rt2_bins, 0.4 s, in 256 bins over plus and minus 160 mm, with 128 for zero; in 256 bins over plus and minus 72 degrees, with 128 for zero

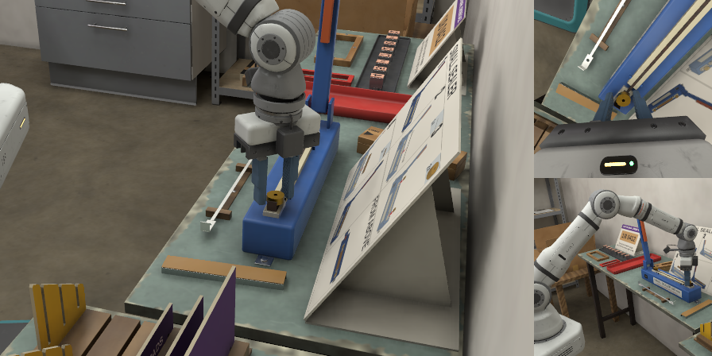R 616 -305 86, -1 1 -100, 92 39 0, 35. Base. Camera 506 -1198 592, 10 88 -47, 100 -9 4

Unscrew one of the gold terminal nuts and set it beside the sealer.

0 131 127 128 128 128 38 186 128 128 128
